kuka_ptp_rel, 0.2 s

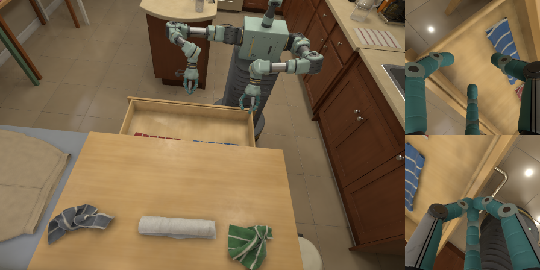R joints 123 86 -115 124 -125 92 12, 421 -431 906, 37 0 -93, -93 1 -37, 0, tips 0 -6 147, 7 5 147, -6 4 147. L joints 106 3 -102 100 -133 96 71, 519 -71 914, 47 0 -88, 88 0 47, 60, tips 0 38 146, 33 -19 147, -33 -19 147. Torso joints 258. Base. Camera 1403 -341 1848, -58 1 -82, -8 99 7

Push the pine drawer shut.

R: PTP_REL {A1 -0.03, A2 0.85, A3 -0.03, A4 1.19, A5 -0.54, A6 0.28, A7 0.29}
L: GRIP(60.3)
